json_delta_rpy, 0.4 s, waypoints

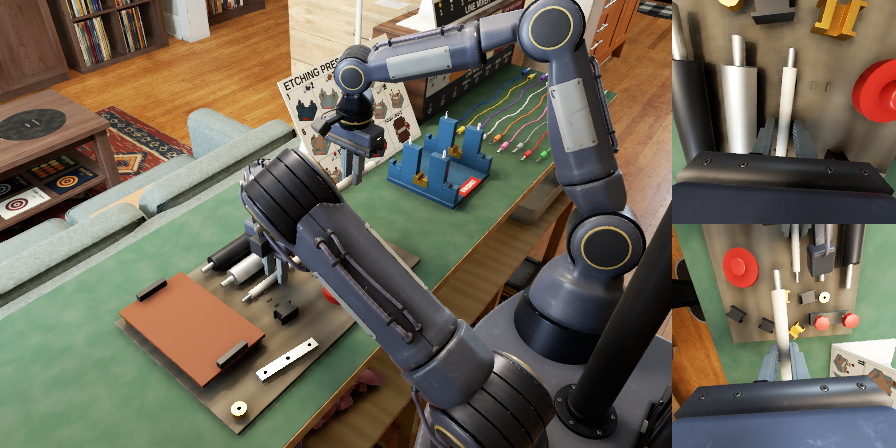R 519 -124 179, 0 0 -100, 100 -1 0, 15. L 560 64 25, -1 0 -100, -100 1 1, 25. Base. Camera -5 576 773, 48 -60 -64, -77 -63 1

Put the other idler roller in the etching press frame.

{"right": {"position": {"x": 0.0, "y": 0.1, "z": 0.3}, "grip": 0.00}, "left": {"position": {"x": -0.2, "y": 0.6, "z": -3.2}, "rotation": {"roll": -0.1, "pitch": -0.7, "yaw": 0.0}, "grip": 0.00}, "base": {"forward": 0.0, "left": 0.2, "turn_left": 0.0}}
